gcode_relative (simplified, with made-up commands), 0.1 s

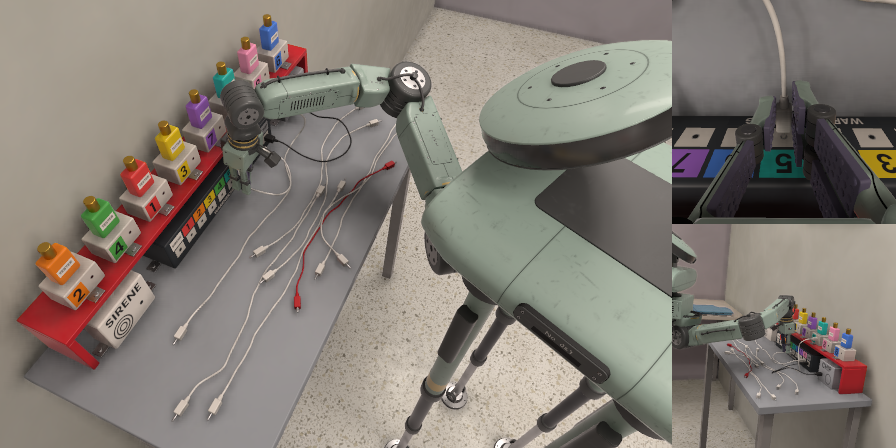R 694 194 51, 14 6 -99, -41 91 0, 13. Base. Camera -11 538 894, 45 -40 -80, -67 -74 0

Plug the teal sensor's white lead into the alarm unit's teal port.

G91 G1 X2.4 Y1.2 Z0.0 A0.0 B0.0 C0.0 S0.3
